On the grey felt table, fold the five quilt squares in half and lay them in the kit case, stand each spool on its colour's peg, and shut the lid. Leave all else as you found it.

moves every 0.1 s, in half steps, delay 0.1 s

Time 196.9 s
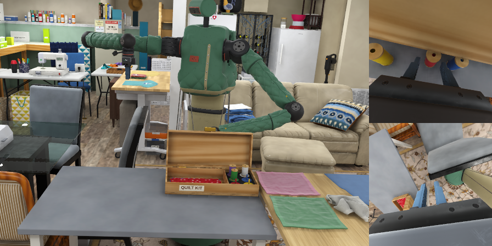C516 R419593799500600500509500600020e342546899 L550700727502569428400500497051e668629790

L502502490
L502502490
L502500490
L502500490
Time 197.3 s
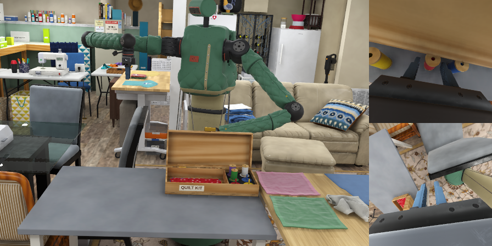C516 R419593799500600500509500600020e342546899 L550701724502570428400500497051e668629789

L503502491
L503502493e494494489
hold
hold
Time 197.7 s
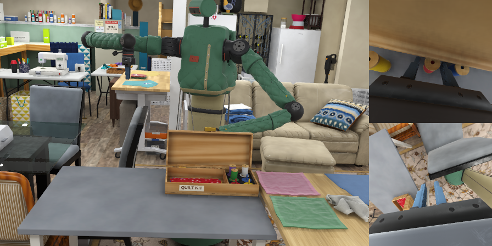C516 R419593799500600500509500600020e342546899 L550700723502569428400500497051e667628788

hold
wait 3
L500502502
hold
hold
